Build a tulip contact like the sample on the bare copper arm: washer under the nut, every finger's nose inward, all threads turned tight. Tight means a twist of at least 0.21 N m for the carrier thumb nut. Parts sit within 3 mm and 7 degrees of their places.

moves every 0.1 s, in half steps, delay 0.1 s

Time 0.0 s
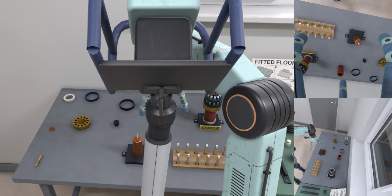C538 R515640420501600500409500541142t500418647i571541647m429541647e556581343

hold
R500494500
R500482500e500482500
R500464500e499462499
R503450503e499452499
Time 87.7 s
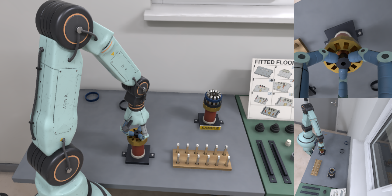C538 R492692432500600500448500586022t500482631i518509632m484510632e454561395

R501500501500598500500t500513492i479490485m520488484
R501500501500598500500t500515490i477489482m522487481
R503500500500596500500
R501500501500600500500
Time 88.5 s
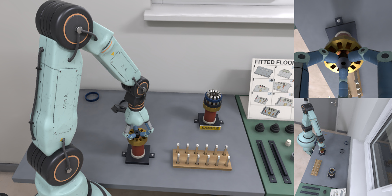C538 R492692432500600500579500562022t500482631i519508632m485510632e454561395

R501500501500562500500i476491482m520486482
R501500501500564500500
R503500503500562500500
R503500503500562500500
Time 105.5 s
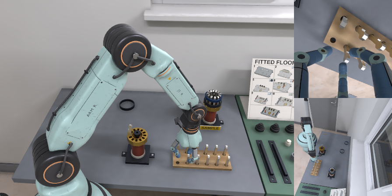C538 R542708418500600500600500493036t500466647i519511648m481511648e490578399

Ri495498501m505498501
Ri495498501m505497501
Ri494497499m506496499
Ri493496498m507496498
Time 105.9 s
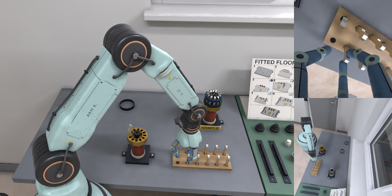C538 R542708418500600500600500493029t500466647i515509649m486508649e490578399

Ri492495497m508495497
Rm509496497
Ri492497497m508498497
Ri492499497
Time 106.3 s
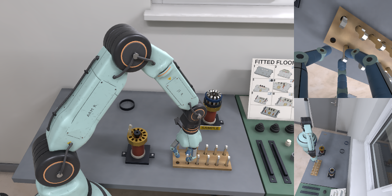C538 R542708418500600500600500493025t500466647i513505649m488504649e490578399

R500496500
R500484500
R499464501500498500500
R490440501500488500500
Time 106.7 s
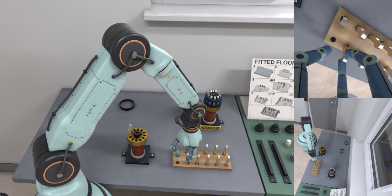C538 R542704418500600500600500494025t500466647i513505649m488504649e487576398

R479422503500474500500
R460418507500452500500
R442424510497432500500
R426436511497418500500
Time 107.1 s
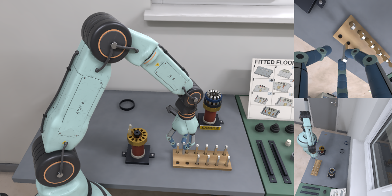C538 R535689419501600500598499520025t500466647i513505649m488504649e478569395

R416448512499408501500
R415456513497402503500
R415460513497400503500
R415462513497400503500
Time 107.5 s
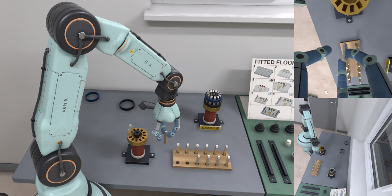C538 R515677423501600499554501584025t500466647i513505649m488504649e456559389

R415462513497402503500
R413460515497406503500
R412462513498414504500
R419474512498426504500
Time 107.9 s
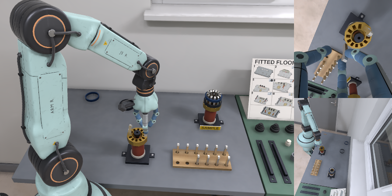C538 R496668425501600497488503599025t500466647i513505649m488504649e442556380

R433488513498444504500
R456510511500464503500
R473528509500480503500
R487534507
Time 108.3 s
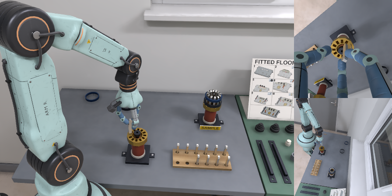C538 R486670428501600497458503591025t500466647i513505649m488504649e438555377

R497530503500498500500
R501518501
hold
hold
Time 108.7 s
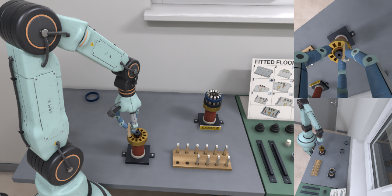C538 R485674428501600497457503590025t500466647i513505649m488504649e440556380

hold
R503500500
R506502503500496503500
R510506505500492503500
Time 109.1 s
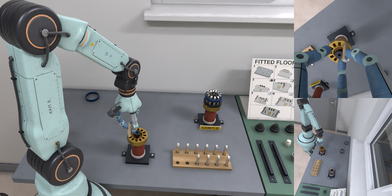C538 R486674428500600497456503590025t500466647i513505649m488504649e441556381

R508506503
R503504500
R500504500
R500506500
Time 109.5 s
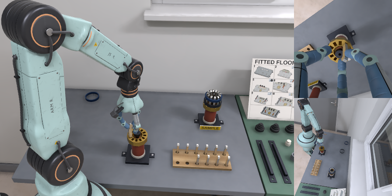C538 R487675429500600497454503589025t500466647i513505649m488504649e442556382

R500508500
R500510500
R500510500
R500510500
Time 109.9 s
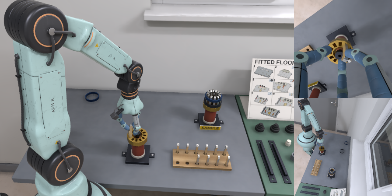C538 R487677429500600497454503589025t500466647i513505649m488504649e443556383

R500510500
R500510500
R500508500
hold
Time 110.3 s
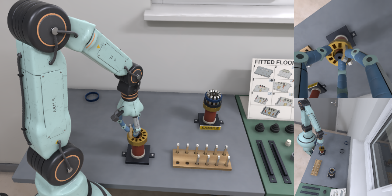C538 R487679429500600497454503589025t500466647i513505649m488504649e444557384

hold
Ri493499497m507499497
Ri497500499m503500499
Ri501500500m499500500
R500496500t500497500i502501500m498501500
R501484499t500496500i503502500m497502500
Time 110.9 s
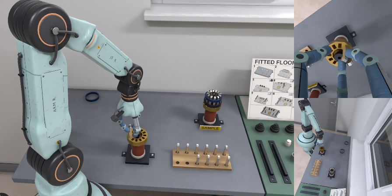C538 R487680429500600497454503589027t500466647i514505649m487505649e444557384

R504470499500502500500t500499500
R514462498500508500500t500504500i503503499m496503499
R528460496500518500500t500508500i509507499m490507499
R550478492500534500500t500509500i507506499m492507499
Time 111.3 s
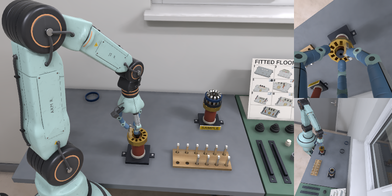C538 R489673428500600497458503591032t500466647i517508648m483507648e442556381

R571502489500552500500t500507500i505504499m495505499
R588526487500572497500i501501499m499502499
R595538486500588497500
R600542484500598497500
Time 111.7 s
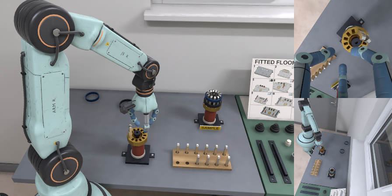C538 R505674426499600498501502600036t500474647i523513647m477513647e453558388

R601544483500602497500
R598544483502604496500
R597544484502604496500
R601544483500604497500
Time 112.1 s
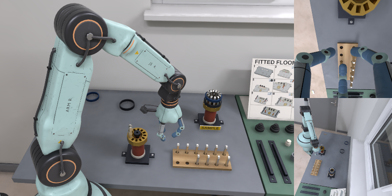C538 R526684422499600499570502571036t500474647i523513647m477513647e470565394

R600546484500596497500
R590554485500584497500
R573558487500566497500
R547562492500546497500
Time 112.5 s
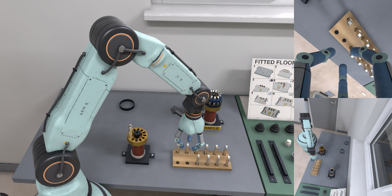C538 R546695418499600500599501512036t500474647i523513647m477513647e488575396

R527562497500528497500
R510548499500512497500
R503532500
R499518501
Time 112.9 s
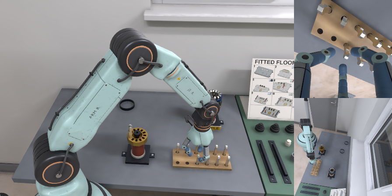C538 R552705418500600500600500493036t500474647i523513647m477513647e494581398

hold
hold
hold
Rt500492500i495498501m504498501
